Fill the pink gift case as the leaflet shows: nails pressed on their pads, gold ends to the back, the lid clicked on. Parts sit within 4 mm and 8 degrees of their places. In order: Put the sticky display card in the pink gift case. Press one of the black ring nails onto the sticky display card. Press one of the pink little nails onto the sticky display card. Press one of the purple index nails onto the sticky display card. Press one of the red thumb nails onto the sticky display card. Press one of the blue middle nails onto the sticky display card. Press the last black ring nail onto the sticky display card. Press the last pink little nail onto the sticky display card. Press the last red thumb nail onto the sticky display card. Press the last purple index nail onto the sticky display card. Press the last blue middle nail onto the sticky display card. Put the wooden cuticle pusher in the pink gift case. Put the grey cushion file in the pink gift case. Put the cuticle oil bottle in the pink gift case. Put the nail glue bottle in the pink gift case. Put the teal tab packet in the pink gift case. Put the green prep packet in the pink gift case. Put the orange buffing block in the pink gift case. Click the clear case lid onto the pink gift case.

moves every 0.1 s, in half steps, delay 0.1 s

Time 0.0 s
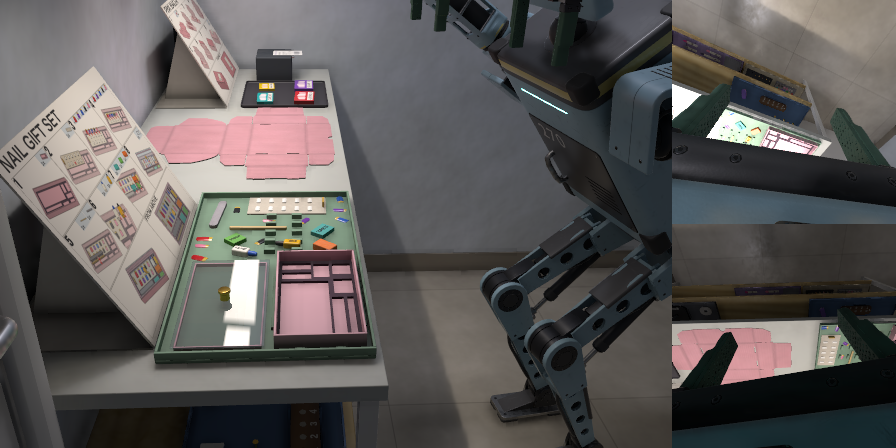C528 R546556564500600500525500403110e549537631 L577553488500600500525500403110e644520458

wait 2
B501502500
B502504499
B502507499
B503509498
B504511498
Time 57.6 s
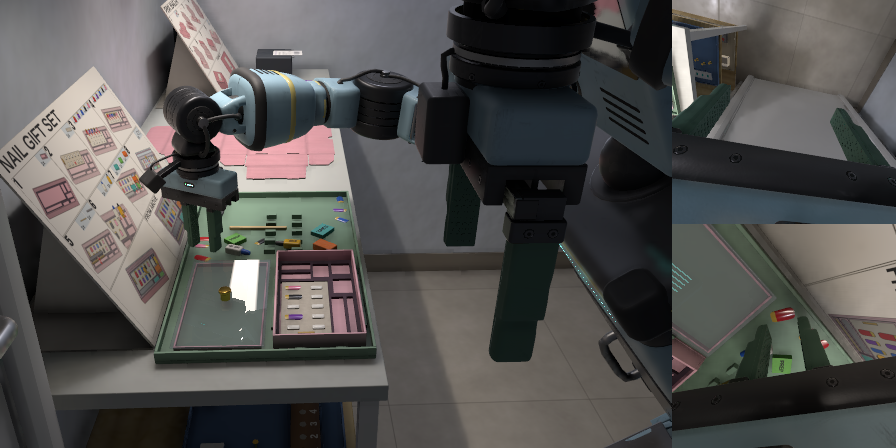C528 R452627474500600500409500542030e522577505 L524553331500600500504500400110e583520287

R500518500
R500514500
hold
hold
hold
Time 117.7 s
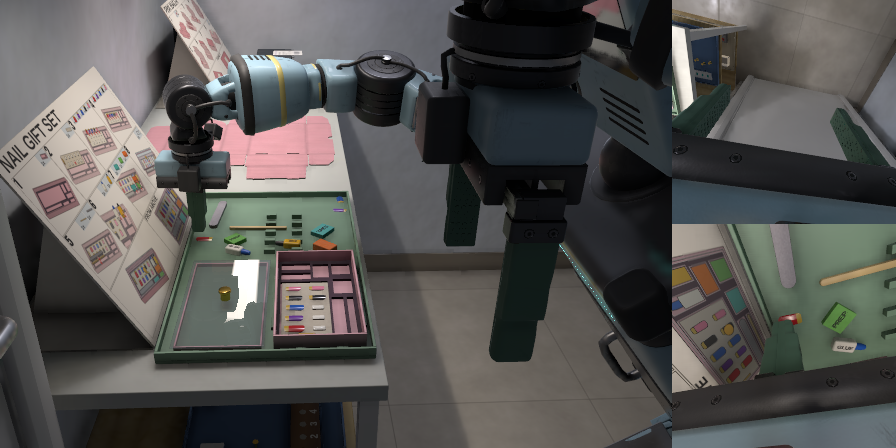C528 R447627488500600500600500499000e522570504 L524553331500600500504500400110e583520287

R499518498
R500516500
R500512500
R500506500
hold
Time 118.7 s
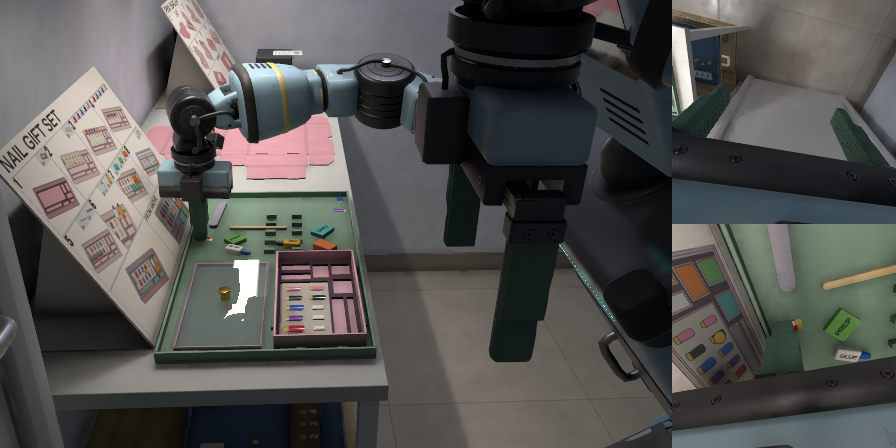C528 R448631488499600501600501500000e523571506 L524553331500600500504500400110e583520287

R510502502
R508502501
R510502499
R511502501
R511502501
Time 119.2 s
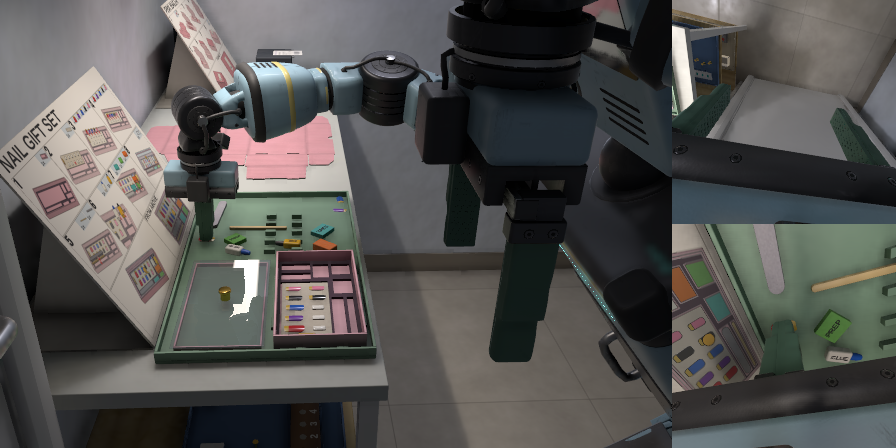C528 R450631488499600501600501500000e525571508 L524553331500600500504500400110e583520287

R510502499
R510502499
R510502502
R510502502
R508502501
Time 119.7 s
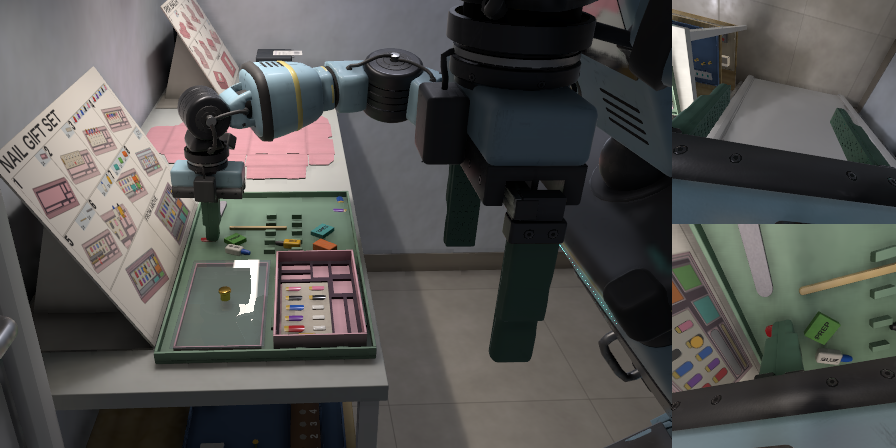C528 R453631488499600501600501500000e526571511 L524553331500600500504500400110e583520287

R507502499
hold
hold
hold
R500500500
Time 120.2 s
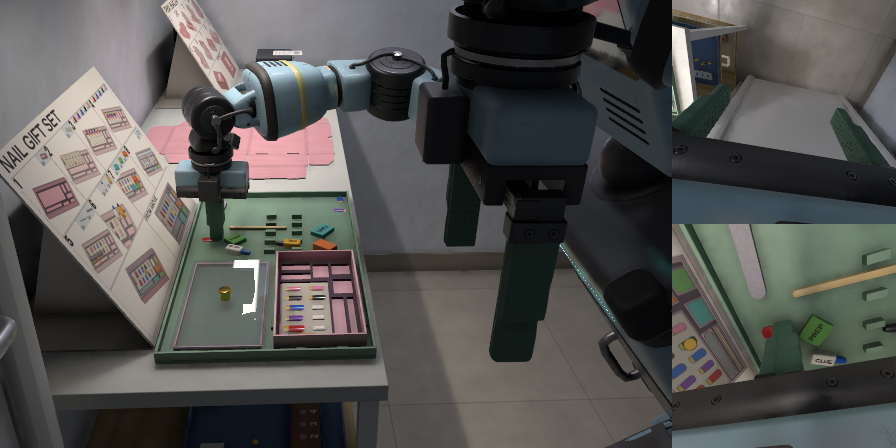C528 R454631488499600501600501500000e527570512 L524553331500600500504500400110e583520287

hold
R500496500
R500490500
R496484501
R491482502
R488486505
R487492506499500498532
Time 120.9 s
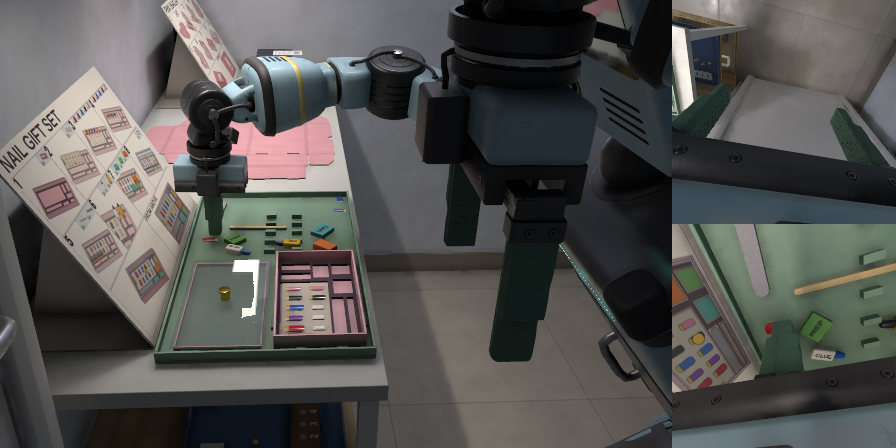C528 R453628489499600501600501499000e527569511 L524553331500600500504500400110e583520287

R490498506
R494502502
R497504500
hold
hold
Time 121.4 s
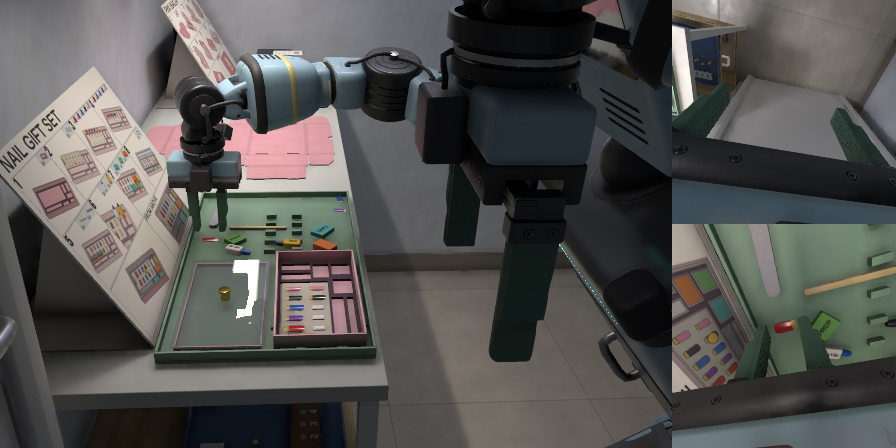C528 R451627490500600500600500500032e525570509 L524553331500600500504500400110e583520287

hold
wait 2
R500506500500494500500
R500512500500488500500
R502516499500490500500
R502516499
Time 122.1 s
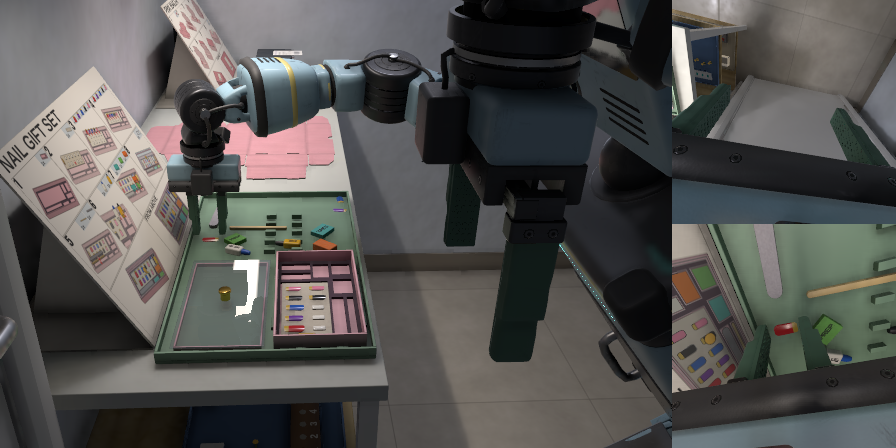C528 R451629489500600500600500505032e525570509 L524553331500600500504500400110e583520287

R500512500
R500506500
R500502500
R500502500
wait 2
R500500500500500500497
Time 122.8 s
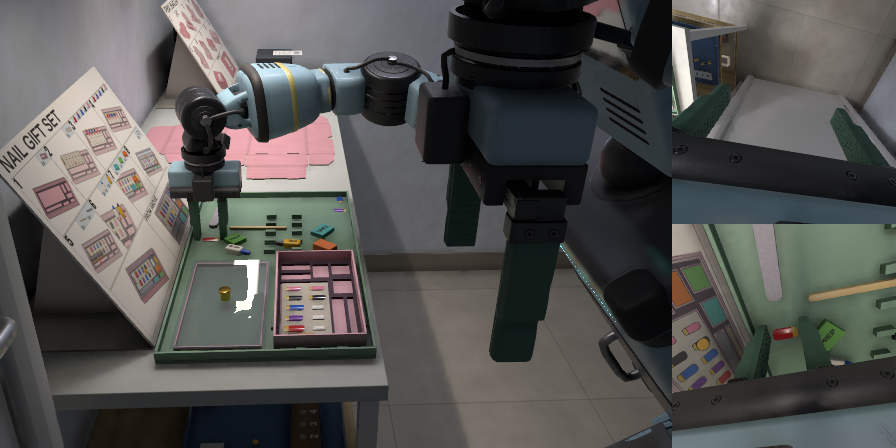C528 R451631489500600500600500506032e525572510 L524553331500600500504500400110e583520287

hold
R500500500500500500497
hold
R500500500500500500497
hold
hold
R500500500500500500496
R500500500500500500509
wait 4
R500492500
R500480497500498500500
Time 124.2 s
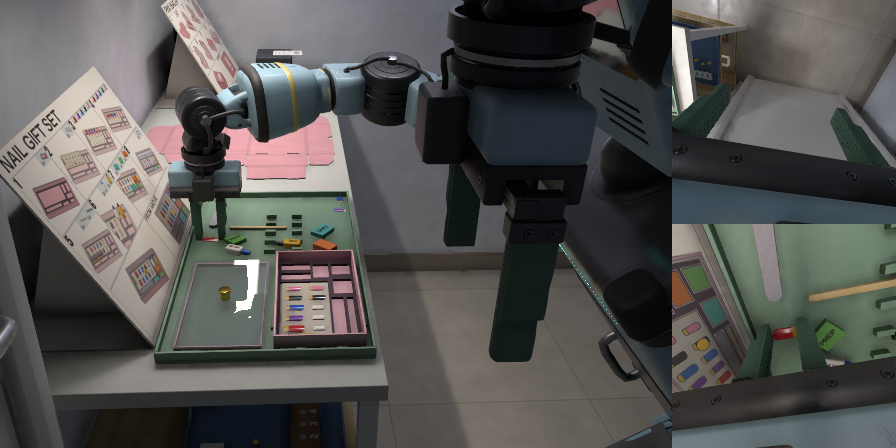C528 R451631489500600500600500506026e525572510 L524553331500600500504500400110e583520287

R507466489500486500500
R516458479500470500500e508476503
R530462458500442500500e516474510
R543470437500416500500e516482513
R553484423500398500500e512488511
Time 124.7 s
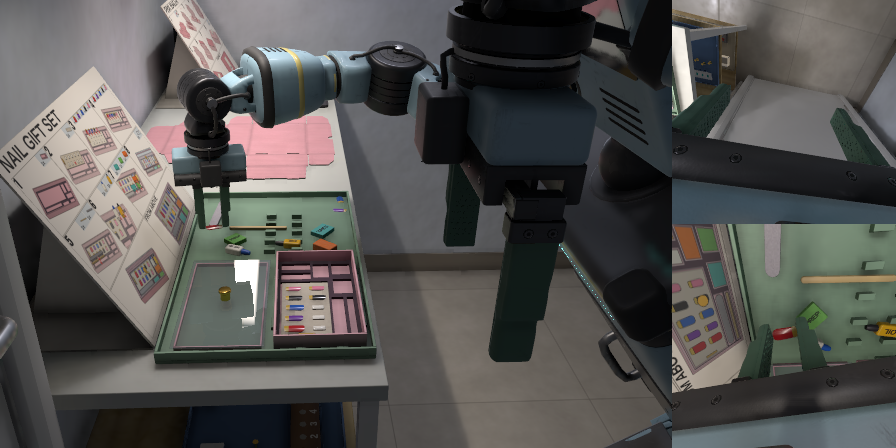C528 R454623486500600500597500523026e527567511 L524553331500600500504500400110e583520287

R555492419500390500500
R557500419499390498500
R557502419500390497500
R558502417500388500500e495494491
R556500415499388498500
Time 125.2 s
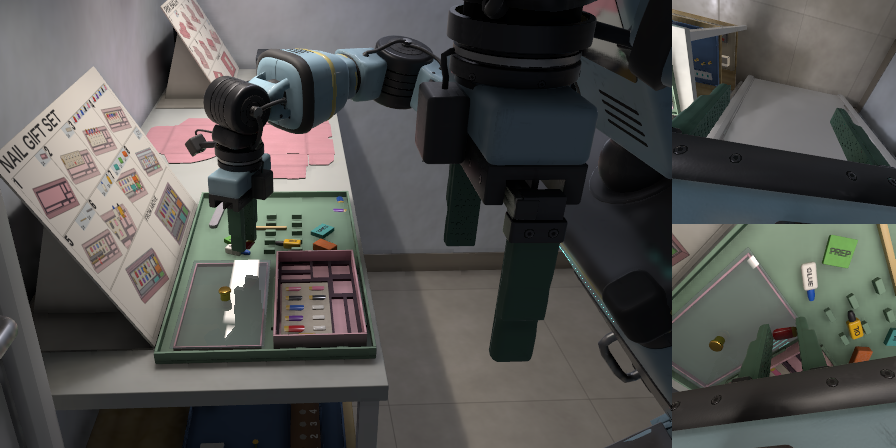C528 R470620462499600500523500597026e529566512 L524553331500600500504500400110e583520287

R556498418499390498500
R556502418500390500500
R556506418500388500500e478498468
R556514418500388497500
R553524423499396498500
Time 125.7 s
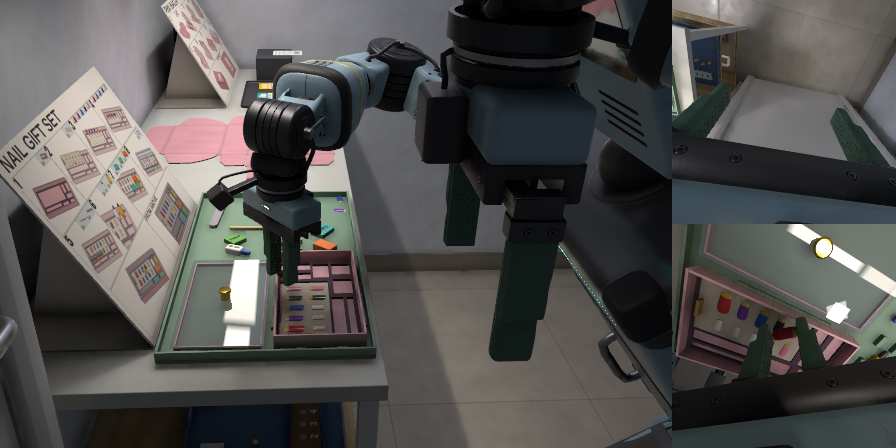C528 R486621439499600500425499566026e525565506 L524553331500600500504500400110e583520287

R548532433500406500500
R535530452500432500500e481512472
R522522468499458498500e489504481
R510512487500480500500e495502491
R502504496
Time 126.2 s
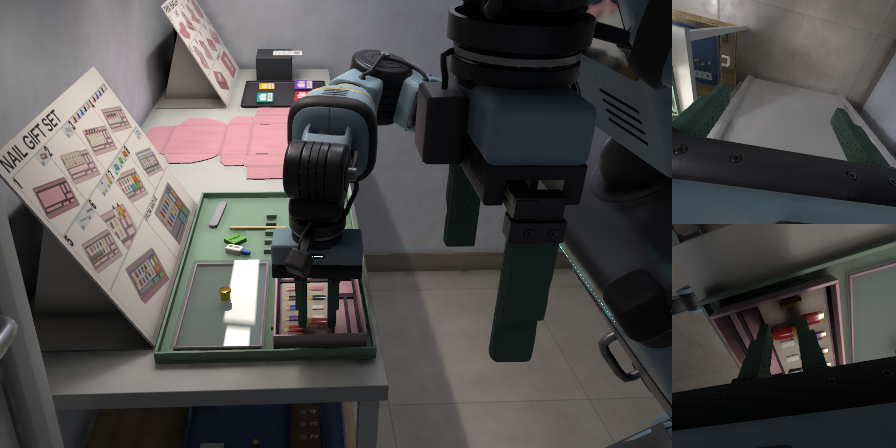C528 R498628424500600500400500497026e519568497 L524553331500600500504500400110e583520287

hold
hold
hold
R500502500
hold
hold
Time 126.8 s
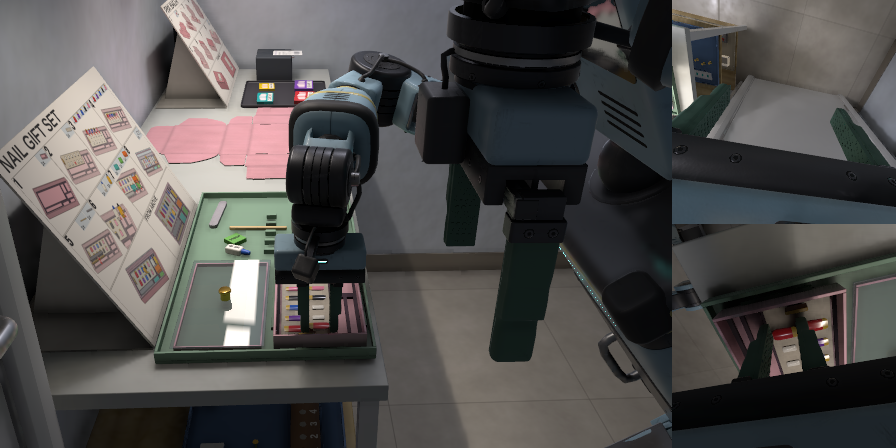C528 R498628423500600500400500495026e519568497 L524553331500600500504500400110e583520287

hold
R500500500499500498510
R500500500499500498503
R500498503
R499496508
R501496510
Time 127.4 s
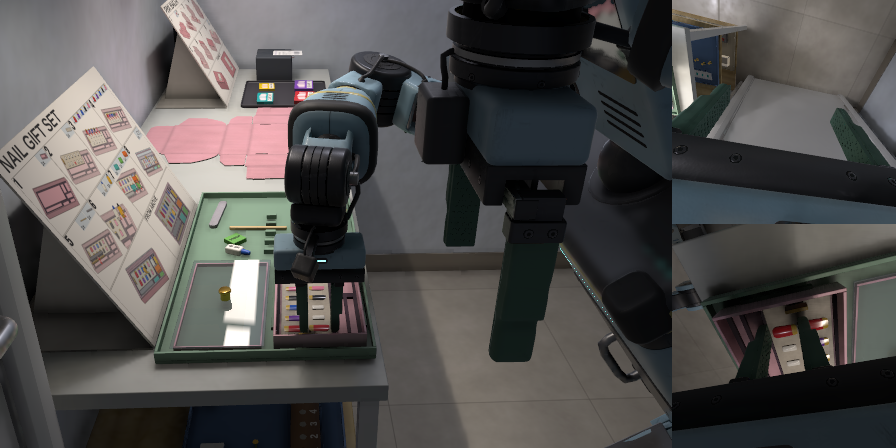C528 R498628423500600500400500495029e519568497 L524553331500600500504500400110e583520287

R500500506
hold
hold
hold
R500500500500500503478
hold
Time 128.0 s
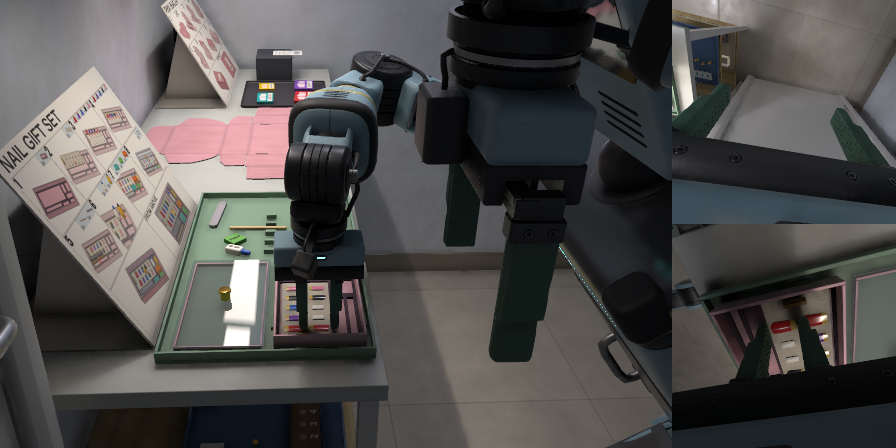C528 R498628424500600500400500495029e519568498 L524553331500600500504500400110e583520287

R500502500500500500500
R500504500
hold
R500502500
hold
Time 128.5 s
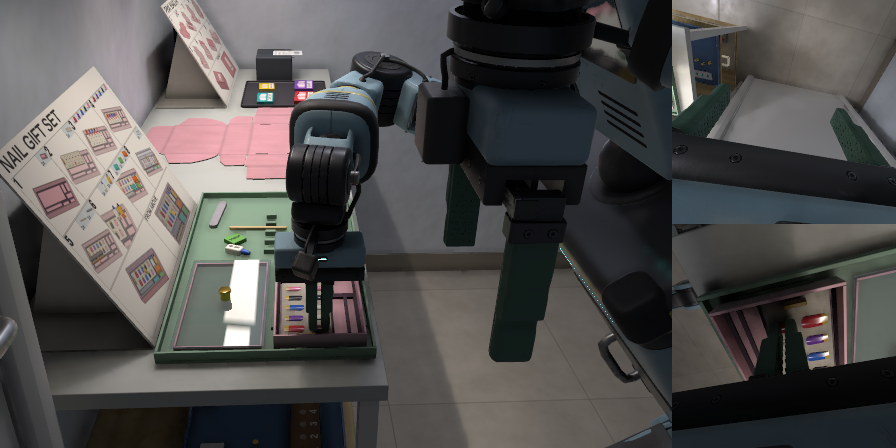C528 R498629424499600499400499495005e519569498 L524553331500600500504500400110e583520287

hold
R500502500
hold
R500504500
R500506500
R500508500
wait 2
R500500500
R501492502500498500500
R501482517500492500500
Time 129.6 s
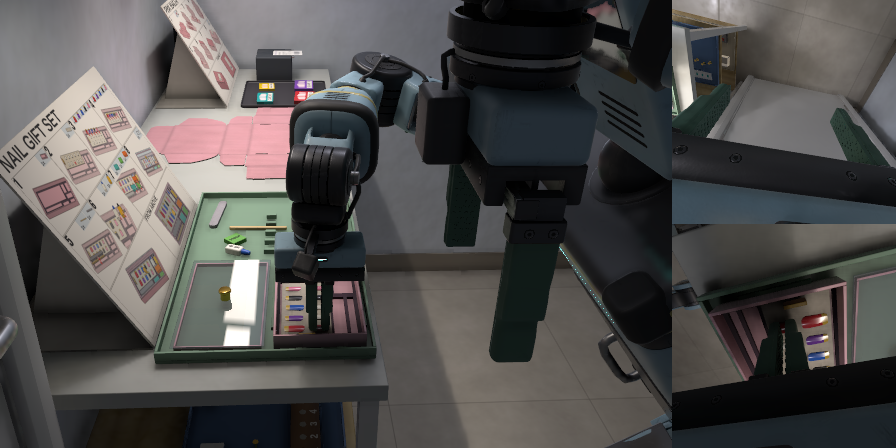C528 R498629424500600500400499494005e519569498 L524553331500600500504500400110e583520287

R504472541500484500500
R508466577500468500500
R511466609500452500512e562500589
R514478630500444500500e579512598
R514492640502440499500e589526598
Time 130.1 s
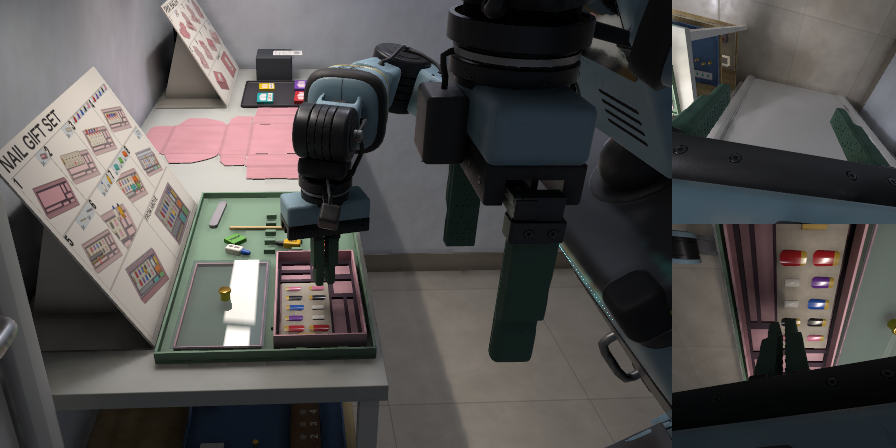C528 R499621441499600499404499471005e528568512 L524553331500600500504500400110e583520287

R514500643502438499500e597532589
R514500643502438499500e600532577
R514500643502438499500e603530565
R513502644503438500500e601528553
R513510644503438500500e593534541
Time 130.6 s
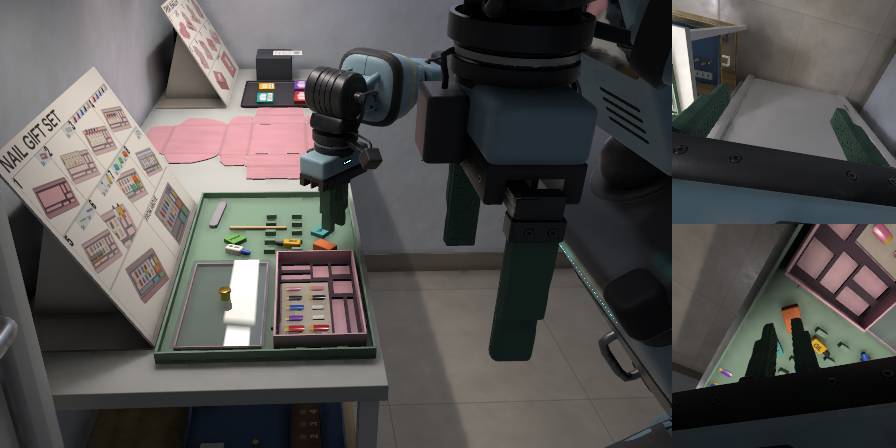C528 R503620484499600499441499419017e555576536 L524553331500600500504500400110e583520287

R513516639502440499500e583528529
R512522619502450499500
R507526591501462502500
R503522553501476502500
R501516523502490499500
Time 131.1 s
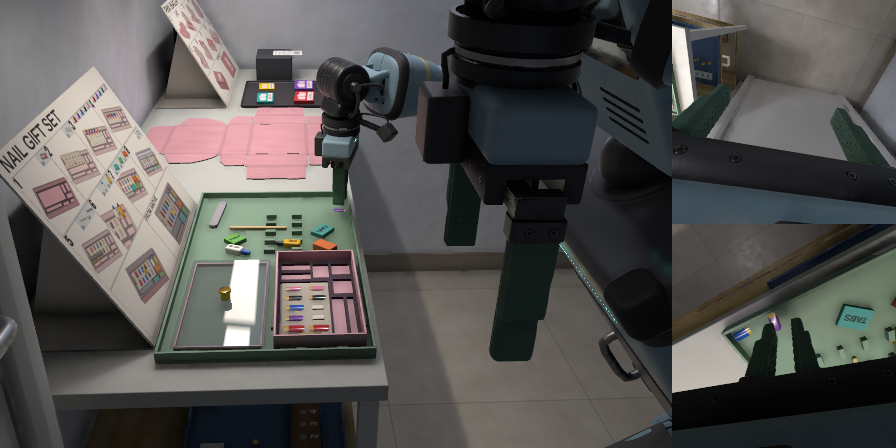C528 R506626515499600499484499401017e576583544 L524553331500600500504500400110e583520287

R499508508
hold
hold
hold
R499506498
R499510498501502502500
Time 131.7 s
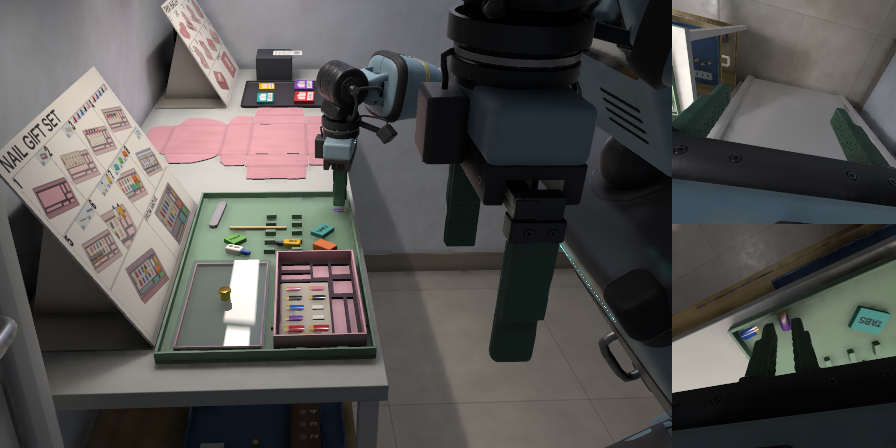C528 R506627517500600500486500401017e577584544 L524553331500600500504500400110e583520287

R500516500
R500520500
R500516500
R500508500
hold
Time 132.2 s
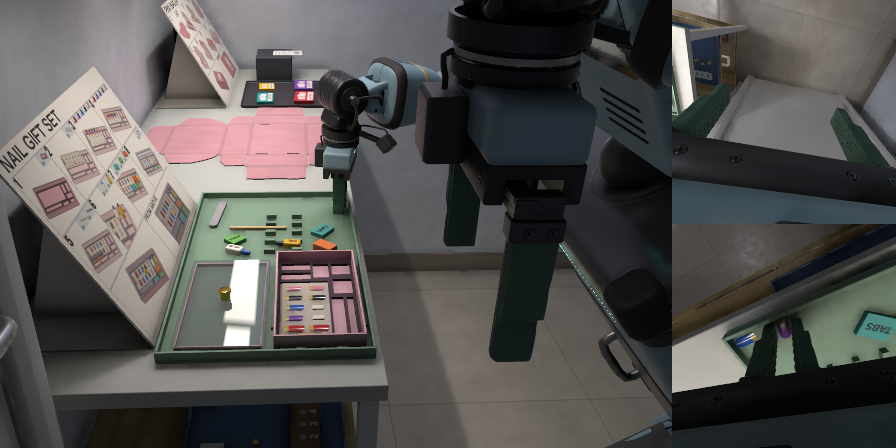C528 R506631517499600501485500401017e578584544 L524553331500600500504500400110e583520287

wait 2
R500502497
hold
R499502496
R496502493
R495502491
R494502492
R493502495
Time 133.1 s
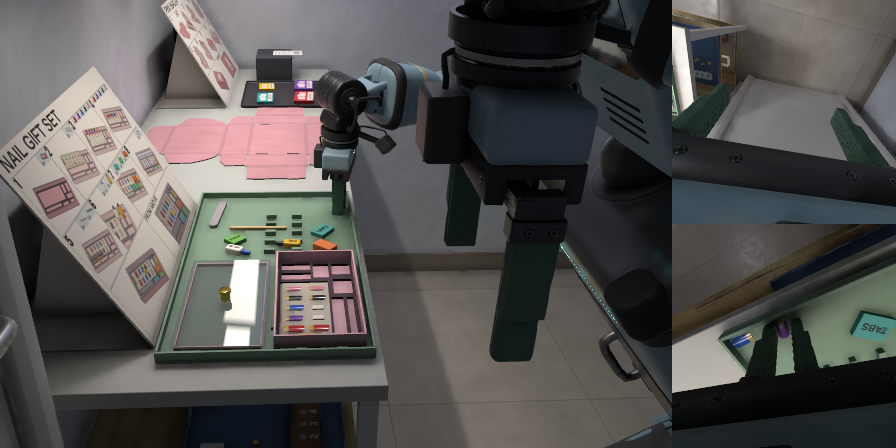C528 R506631516500600501485501401016e577584544 L524553331500600500504500400110e583520287

R492502497
R490502495500500500500
R490502495
R493502495
R493502495
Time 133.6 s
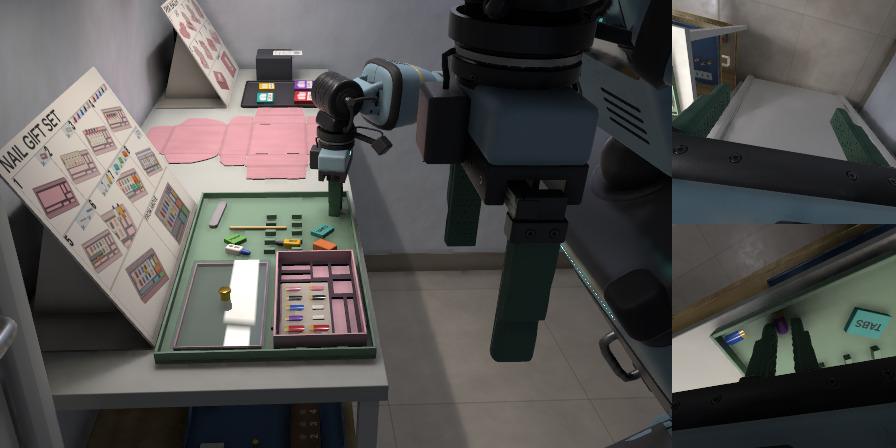C528 R504631515500600501485501401016e575584543 L524553331500600500504500400110e583520287

R492502497
R492502497
R495502497
R495502497
hold
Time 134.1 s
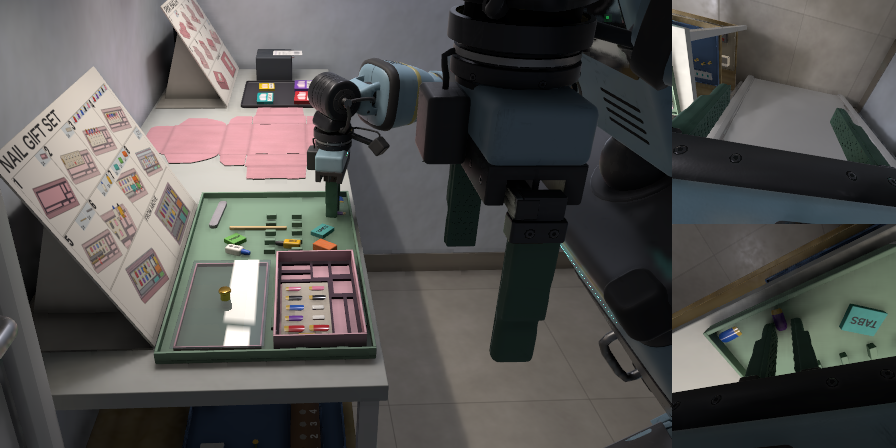C528 R503631514500600501485501401016e573584543 L524553331500600500504500400110e583520287

hold
hold
R500500500
R500498500
R500496500
R500492500500502500500
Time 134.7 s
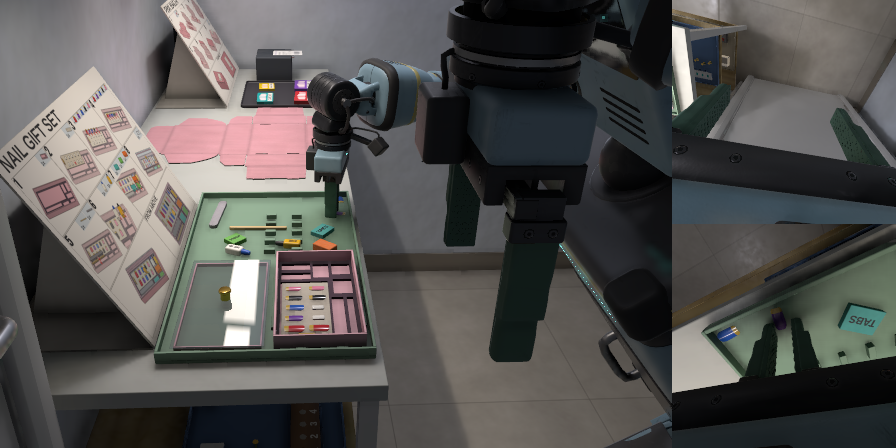C528 R503631513500600501485501401017e573583543 L524553331500600500504500400110e583520287

R501486502500514500500
R503484500500530500500
R506482500500554500500
R508482501500578500483
R510488499498594501500
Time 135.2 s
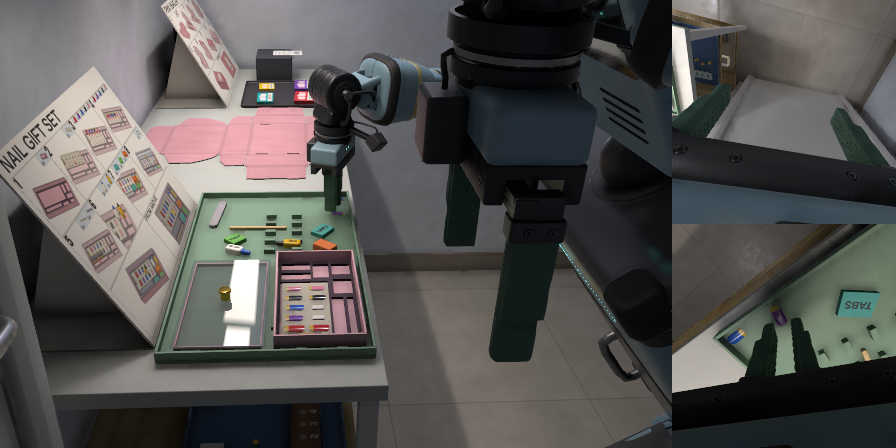C528 R503627514500600501462501408017e573583543 L524553331500600500504500400110e583520287

R510496499500602500500
R511500501500604500500
R511504501500602500500
R508504501498586501500
R507504499500566500500
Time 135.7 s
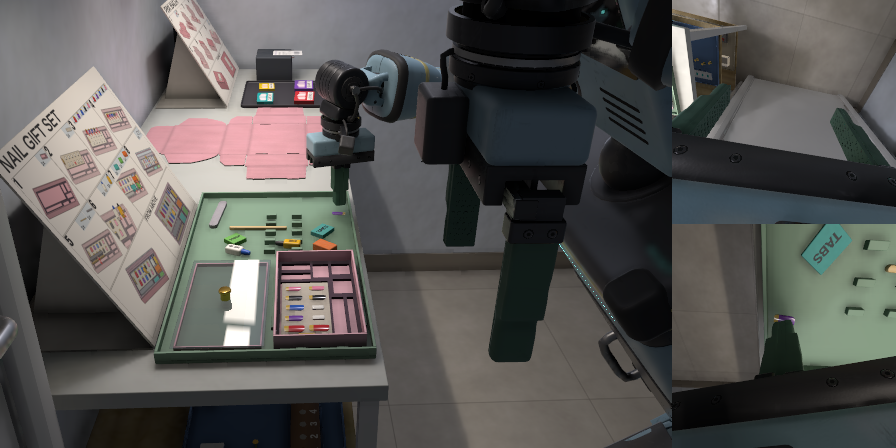C528 R506626514500600501403500477000e576584544 L524553331500600500504500400110e583520287

R504504499500540500500
R500502500500518500500
hold
hold
hold
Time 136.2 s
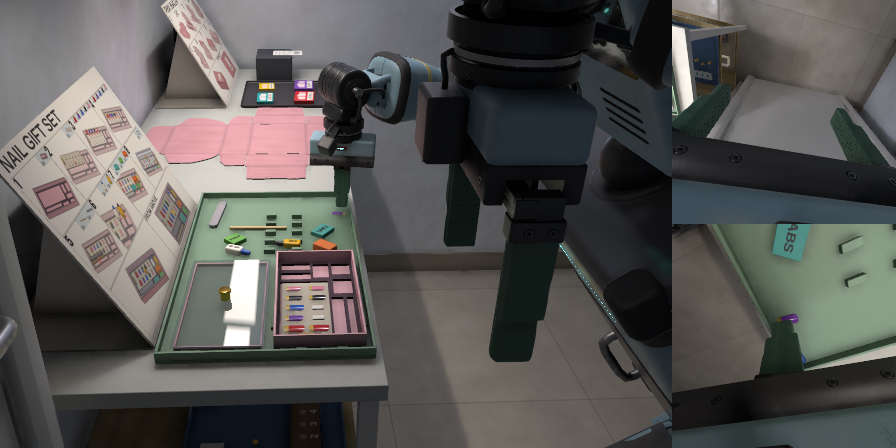C528 R507627514500600501401500511000e577584544 L524553331500600500504500400110e583520287

R502508499500500500500
R502514499
R500516500500502500500
R500514500
R500510500
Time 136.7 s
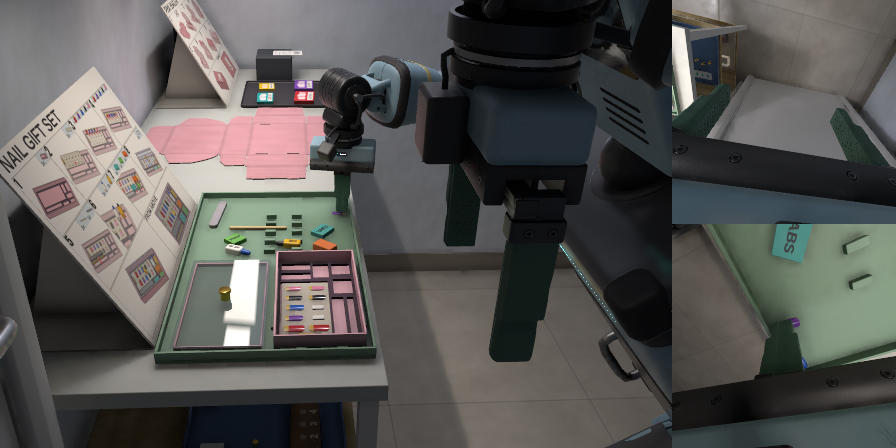C528 R507629514500600501401500512000e577584544 L524553331500600500504500400110e583520287

R500506500
hold
R497502500
R494502500
R493502501
R491502502
